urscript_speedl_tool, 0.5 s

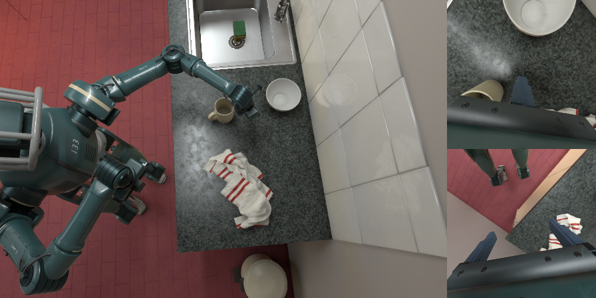R -275 867 116, 0 100 0, 52 0 86, 110. L 99 1048 435, 22 97 14, 53 0 -85, 0. Camera 1153, -1 97 26, 100 1 0

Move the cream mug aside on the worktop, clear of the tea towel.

speedl(in_tool([0.000, 0.000, 0.000, 0.00, 0.00, 0.00]), a=5) # right
rq_move(0) # right
speedl(in_tool([-0.014, -0.026, -0.036, -0.01, -0.05, 0.06]), a=5) # left
rq_move(145) # left
